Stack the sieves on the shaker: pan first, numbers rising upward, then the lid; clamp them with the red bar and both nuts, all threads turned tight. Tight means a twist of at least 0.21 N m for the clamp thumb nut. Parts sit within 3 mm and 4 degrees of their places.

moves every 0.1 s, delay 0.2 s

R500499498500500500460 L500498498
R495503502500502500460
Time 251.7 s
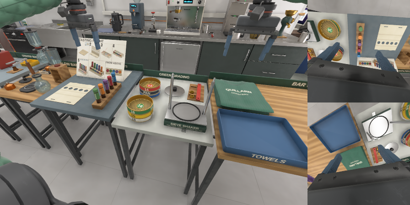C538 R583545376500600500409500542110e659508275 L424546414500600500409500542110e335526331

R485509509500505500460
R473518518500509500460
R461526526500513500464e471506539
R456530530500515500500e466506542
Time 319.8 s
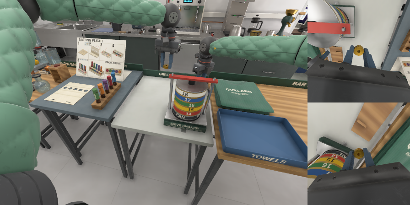C538 R569598423501600501582499557029e632524310 L518569409499600500405499531028e399498369

R505453466500462500500 L508497485500486500500
R504455462500461500500 L504500493500493500500
R503458458500461500500e518490480 L501499497
R502470455499463500500e519494479
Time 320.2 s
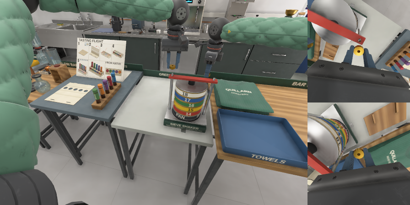C538 R571575406500600501529499596029e641516300 L522567401500600500400500500028e401494368

R502481454499466500500e520500480 L500498499500500500500
R502492462499474500500
R501499476499484500500
R500501488499492500500
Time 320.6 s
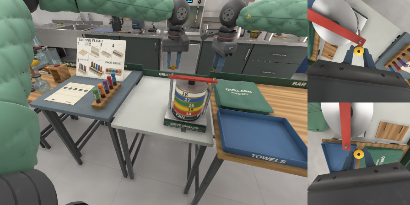C538 R572566389500600501480499598029e651513289 L522567401500600500400500500028e401495368

R500500496
hold
hold
hold
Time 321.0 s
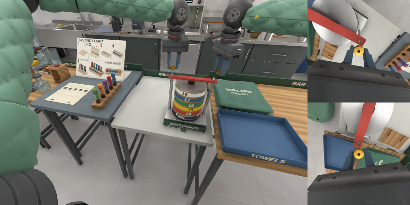C538 R572567386500600500473500596029e652514288 L522567401500600500400500500028e401495368

hold
hold
hold
hold
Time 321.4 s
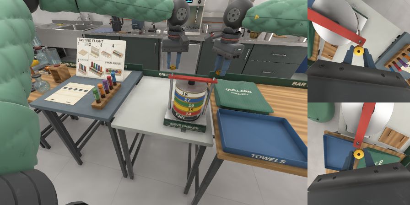C538 R572567386500600500474500596029e652514288 L522567401500600500400500500028e401495368

hold
R492502496 L500502490
R485506494 L500506484
R488506496501500500500 L500506488
R496504498 L500503495
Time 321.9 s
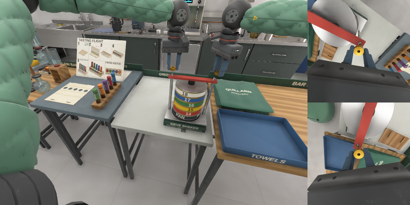C538 R567569385500600500474500596029e651514289 L522569397500600500400500500028e400495368

R501504498 L501503498
R501504498 L501503499
R500503499 L500503499
R500503499 L500503499500500499500
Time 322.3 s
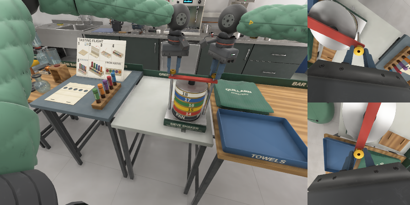C538 R567571385500600500474500596029e651515289 L522571397499600500400499500028e400496369

Le506502503
hold
hold
R500499499500523501500e496497503 L501499498500522500500
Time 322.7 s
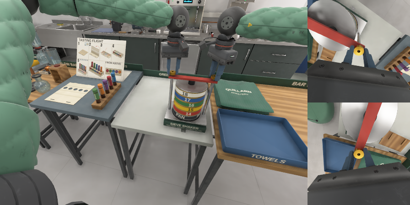C538 R567572385500600501474500596029e651516290 L522572397500600500400500500028e400496368

R500499499500546501500 L501499498500544500500
R501499499500553500500 L501499498500551500500e503519511
R501499499500553500500 L501499498500552500500
R501499499500554500500e493489501 L501499498500553500500e504516509
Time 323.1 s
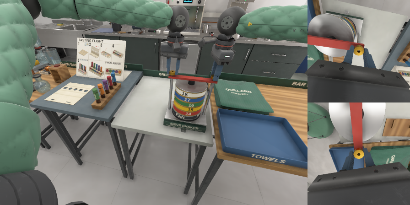C538 R567572385500600500527500596029e650512289 L522572397500600500413500549028e399500371

R501499499500554500500 L501499498500552500500
R501499499500554500500 L501499498500553500500e504515508
R501499499500555500500 L501499498500553500500
R501499499500554501500e491487501 L501499498500552500500e504515508
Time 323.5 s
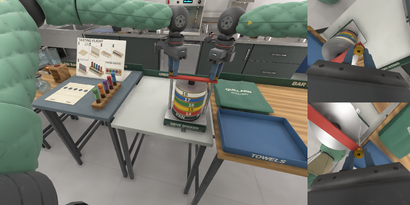C538 R567572385500600500589500545029e648505288 L522572397500600500475500597028e398506373

R501499499500553501500 L501499498500552500500
R501499499500554500500 L501499498500553500500e504514507
R501499499500554500500 L501499498500552500500
R501499498500554500500e489485501 L501499498500551500500e504513507
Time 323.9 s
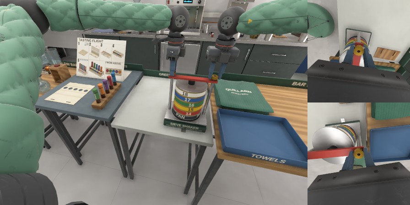C538 R568572385500600500594500466029e645497286 L522572397500600500552500586028e398511375

R501499498500554500500 L501499498500552500500
R501499498500553500500 L501499498500552500500e504513506
R501499498500554500500e485483501 L501499498500552500500
R501499498500555500500 L501499498500553500500
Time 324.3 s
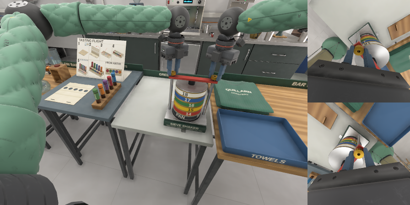C538 R568572385500600500540500408029e640488284 L522572397500600500597500525028e398516376

R501499498500554500500 L501499498500552500500e504514506
R501499498500554500500 L501499498500553500500e504511505
R501499498500547500510 L501499499500553500500
R501499498500510500509 L501499499500553500500e504512505
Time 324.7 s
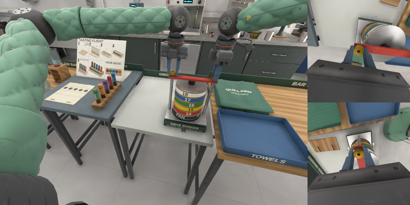C538 R568573385500600500452500412029e633478282 L522572397500600500580500440028e398520378

R500498499500469500500 L501500499500546500510
R501498499500450500500e514527511 L501499499500510500500e504504502
R501499499500447500500 L501499499500470500500
R499498498501448500500 L500498498500452500500e504494500
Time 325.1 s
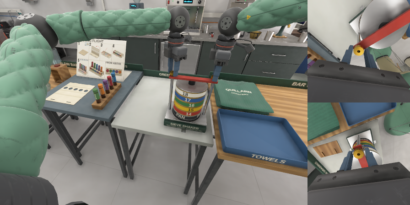C538 R568572385500600500493500400038e635481283 L522572397500600500555500416038e398523378

R499498498501447500500 L500498498500448500500
R500498498500447500500 L500497498500448500500e505493500
R500499499500447500500e508525511 L501499498500449500500
R500499499500447500500 L501498499501448500500
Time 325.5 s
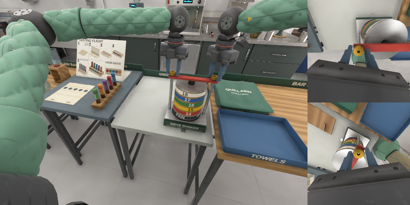C538 R568572385500600500559500419038e642491284 L522572397500600500595500469038e397520377

R501499498500448500500 L500498499500449500500e506493500
R501499499500447500500 L500498498500448500500
R500498499501448500500e505522509 L501498498500450500500e507492500
R500499498501447500500 L501499498500449500500
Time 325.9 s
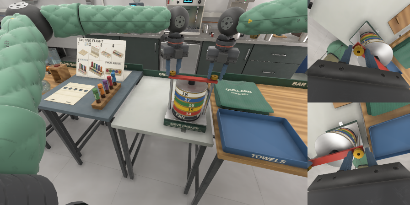C538 R568572385500600500599500487038e646500286 L522572397500600500589500545038e397515376

R500499498500448500500 L500498499500449500500e507491499
R501499499500446500500 L500499499500448501500
R501499499500447500500e503519508 L501498499500449500500e508491500
R501499498500447500500 L501498498500448500500
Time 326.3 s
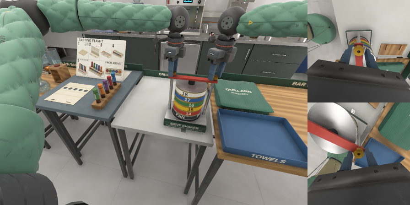C538 R567572385500600500578500562038e649507288 L522572397500600500532500595038e398510374

R500498498500447500500 L500498498500448500500e507490499
R500499499500447500500 L500499498500449500500
R500499499500448500500e500517507 L500498498500450500500e508490498
R500499498500448500500 L500498499500449500500
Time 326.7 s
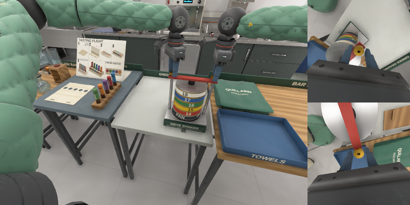C538 R567573385500600500499500600038e651514289 L522573397500600500447500585038e398505373

R501498498500448500500 L501498499500449500500e509490499
R501498499500447500500 L501498499500449500500
R500499499500447500500e500516507 L501498498501449500500e510488498
R500499499501448500500 L500499498500449500500
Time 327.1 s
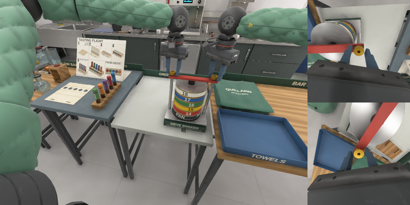C538 R568572385500600500435500576038e652520290 L522572397500600500406500533038e399499370

R500498498501448500500 L500498498500449500500e511487497
R500499498500447500500 L500498499500449500500
R501499498500447500500e498513507 L501498499500449500500e512485496
R501499499500447500500 L500499499500449500500
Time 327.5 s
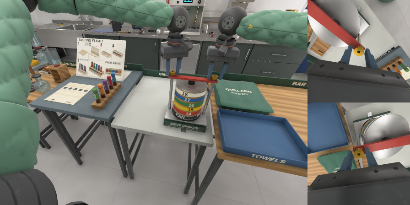C538 R567572385500600500400500497038e653525291 L522572397500600500414500449038e401492367

R500499499500454499482 L500497498501448500500e514484495
R500499498500491500500 L501498498500448500500
R500498498500531500500e497496502 L501498499500456500482e514486497
R501498499500550500500 L500498498500492500500
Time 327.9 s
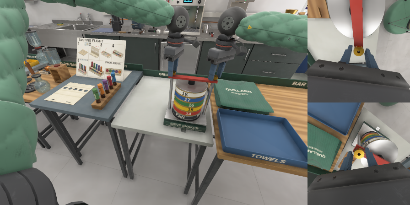C538 R567572385500600500408500462029e653528292 L522572397500600500474500404038e404484363

R501498499500554500500 L500498498500530500500
R501498499500552500500e496492501 L500500499500548500500e500522514
R501498499500553500500 L500500499500552500500
R501498499500554500500 L500500499500552500500e501522513
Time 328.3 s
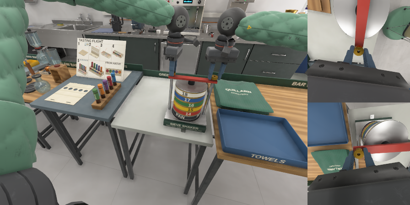C538 R567573385500600500408500540029e653523291 L522572397500600500437500423028e403487364

R501498499500554500500 L500500499500552500492
R501498498500553500500e496490501 L501500499500552500500e502520512
R501498498500552500500 L501500499500552500500
R501498498500553500500 L501500499501552500500e502519511
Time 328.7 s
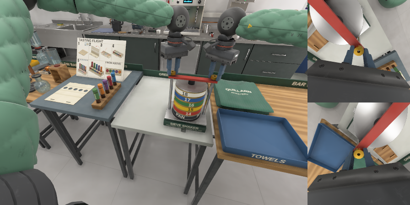C538 R567573385500600500465500594029e652518290 L522572397500600500401500490028e401495368

R501498498500553500500 L501500499500552500500
R501498498500554500500e494488501 L501500499500553500500e503518510
R501498498500553500500 L501500499500552500500
R501498498500553500500e493488501 L501500499500553500500e503517509
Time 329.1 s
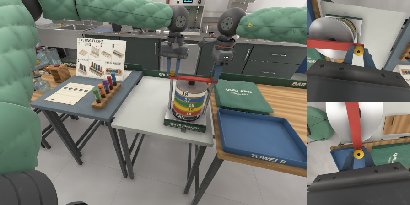C538 R568573385500600500534500594029e650512289 L522572397500600500416500554028e399501371

R501498498500549500500 L501500499500549500500
R501498498500531500500 L501500499500530500500
L502500499500511500500
hold
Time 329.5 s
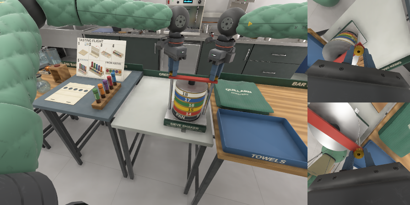C538 R568573385500600500585500552029e649507288 L522572397500600500467500594028e398506373

hold
R501498498500522501500 L502500499500522500500e506507505
R501498498500545501500e492489502 L502500499500543500500
R501498498500552500500 L502500499500551500500
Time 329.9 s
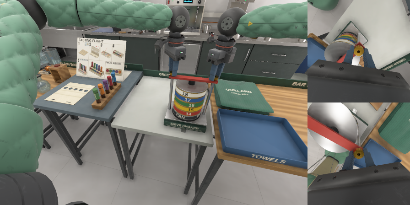C538 R568573385500600500592500540029e649506287 L522572397500600500480500598028e399507373

R501498498500553500500 L502500498500553500500e503517508
R501498498500553500500 L502500498500552500500e503513506
R501498498500553500500 L502500498499552500500
R501498498500552501500e487485503 L502500498499552500500e504515507
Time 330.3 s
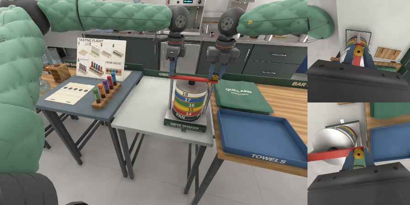C538 R568573385500600501593500462029e645498285 L522572397500600500554500584028e398512375

R501498498500552501500 L502500498500552500500
R501498498500553500500 L502500498500552500500e504513506
R501498498500553500500 L501500498499552500500
R501498498500553500500 L501500498499552500500e504513506
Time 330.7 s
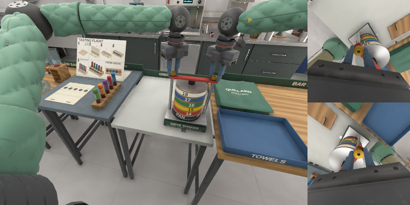C538 R568573385500600500537500407029e641489284 L522572397500600500598500522028e398516376

R501498498500553500500 L501500498500552500500
R501498498500553500500e480481503 L501500498500553500500e504513506
R501498498500546500510 L501500498500553500500
R501498498500509500509 L501500498500553500500e505512505
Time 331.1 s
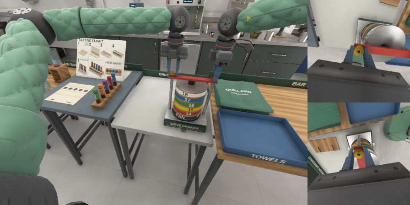C538 R568573385500600500460500408029e634479282 L522572397500600500585500448028e398521378

R501498498500469500500 L501500498500545500510
R501498499500450500500 L501500498500509500500
R501498499500447500500 L501500498500470500500e504498501
R500499499500446500500 L500500498500452500500
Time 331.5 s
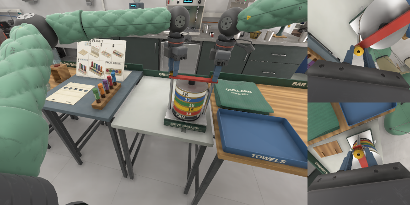C538 R568572385500600500483500402038e636483283 L522572397500600500548500412029e398524379

R500499498500446500500e510525510 L500498498500448500500e504493500
R500499498501448500500 L500498498500449500500
R500498498501448500500 L500498498500449500500e505493500
R500499499500448500500 L500498499500449500500
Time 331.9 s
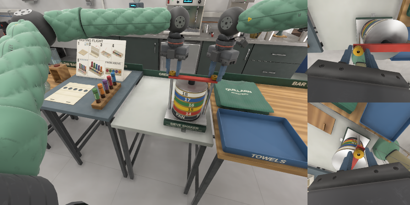C538 R568572385500600500560500420038e642492284 L522573397500600500595500469038e397520377

R501499499500447500500 L501498499500448500500e506492500
R501500499500447500500 L501499499500449500500
R500499498501447500500e505521509 L501498499500449500500e506491499
R500498498501448500500 L500498498500449500500
